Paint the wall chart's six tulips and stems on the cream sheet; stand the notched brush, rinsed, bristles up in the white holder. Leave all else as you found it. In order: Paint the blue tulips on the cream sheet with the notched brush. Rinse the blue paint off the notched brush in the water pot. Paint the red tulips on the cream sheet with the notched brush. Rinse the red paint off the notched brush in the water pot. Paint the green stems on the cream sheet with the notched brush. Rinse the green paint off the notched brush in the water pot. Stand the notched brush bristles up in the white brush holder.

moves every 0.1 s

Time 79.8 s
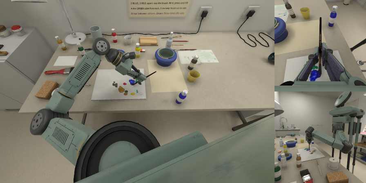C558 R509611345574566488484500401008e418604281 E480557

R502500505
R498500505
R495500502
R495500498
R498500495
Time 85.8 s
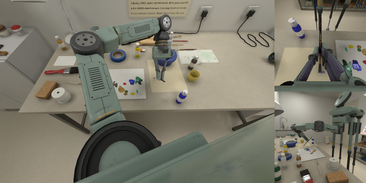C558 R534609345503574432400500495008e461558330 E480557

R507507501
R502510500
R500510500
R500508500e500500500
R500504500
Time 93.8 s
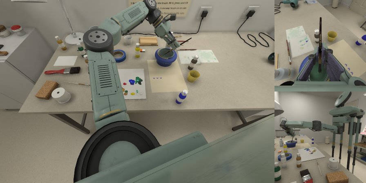C558 R559592393571563468459500409008e470558333 E480557

R503463510
R493470498500503500500
R480480483500505500500
R468489473500507500500e468489488
R462493468500510500500e464490483
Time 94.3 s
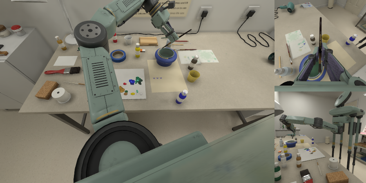C558 R549580386568564463452500412008e467551331 E480557

R460496465500511501500
R459497465500511501500
R458498465500511501500
R459499465499511500500
R459501466499511500500e471498480
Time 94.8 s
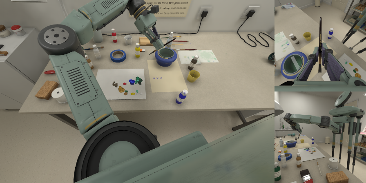C558 R528579368559564451436500423008e448549321 E480557

R459502466500511500500e472496478
R459505465500511501500
R461509467500510501500
R462519469500511501500
R464526471500511500500e479511482
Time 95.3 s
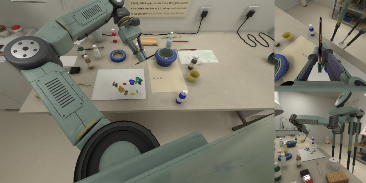C558 R507584350548565442423501436008e433550309 E480557

R466529472499511500500e481511482
R466529472500510501500
R467531474500510501500
R472530478500509501500
R482528486
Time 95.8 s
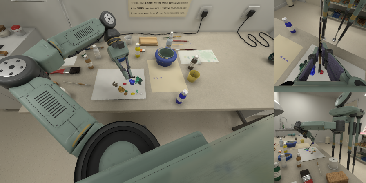C558 R491600337538566434413500450008e424557299 E480557

R493524494500502500500e496509497
R499515499e499504500
Re500500500
hold
hold
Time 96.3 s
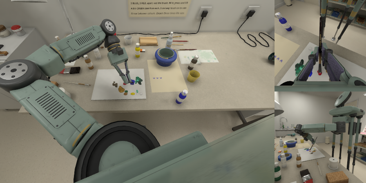C558 R490605336537565434413500451008e422560298 E480557

hold
hold
R500506501
R499513502
R499513501
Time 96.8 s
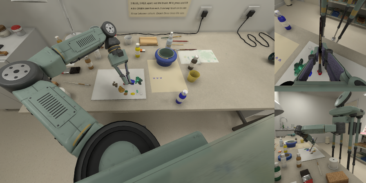C558 R490609337537565434413500451008e422562299 E480557

R500509500
R499505497
R499502495
R502500495
R505500497
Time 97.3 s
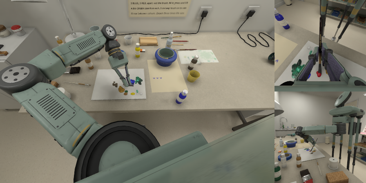C558 R490610335537566434413500451008e422563298 E480557

R505500502
R503500505
R498500505
R495500502
R495500498
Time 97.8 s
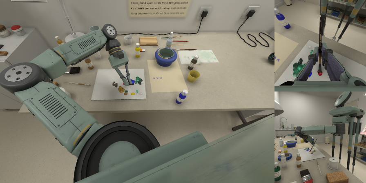C558 R490610336537565434413500451008e422563299 E480557

R497500495
R501500495
R505500498
R505500502
R503500505
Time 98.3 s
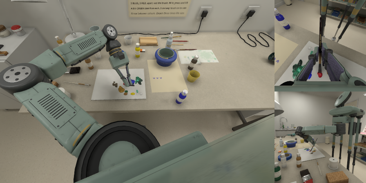C558 R491610335537565434413500451008e422563298 E480557

R499500505
R495500503
R495500498
R497500495
R502500495
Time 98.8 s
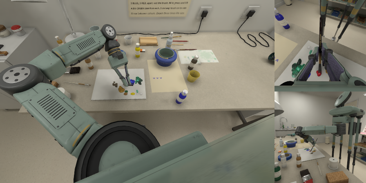C558 R489610335537566434413500451008e422564298 E480557

R505500497
R505501502
R503500505
R499500505
R495499503
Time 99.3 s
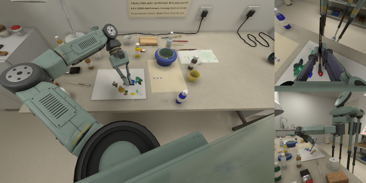C558 R491610336537565434413500451008e422564299 E480557

R495491501e500490498
R499481500e502485500
R507471501501502501500
R514465502501504501500
R525463503501506500500
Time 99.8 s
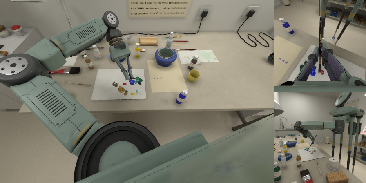C558 R494597337534567434411500454008e424557300 E480557

R536463505501509500500e525479524
R541463506502510501500
R542466506502510501500
R544476506502509500500
R547490507502509500500e539492529
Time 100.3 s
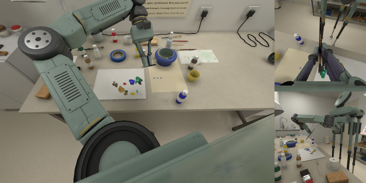C558 R516580341521570431404500471008e441547315 E480557

R547508507502509501500e539499528
R543524506502509500500e537508527
R539534506503509500500
R538539507503509500500
R537541507503509500500
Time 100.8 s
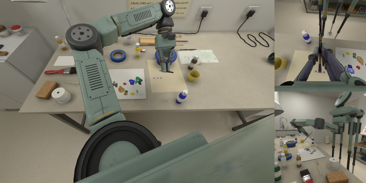C558 R539595344508572431401499488008e461552329 E480557

R532540506503508500500
R520535503502505500500
R508528501e507511504
R501516500
R499505500
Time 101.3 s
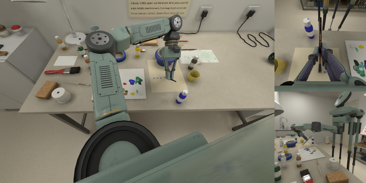C558 R546609345504573432400500494008e471560334 E480557

hold
hold
R501505500
R501511500500501500500
R501512500
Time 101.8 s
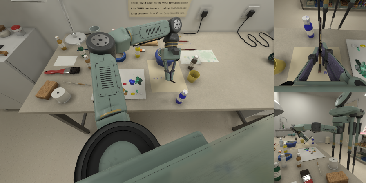C558 R546612345503573432400500495008e471561334 E480557

R500508500
R500504500
R500500500
R500494500
R501488500
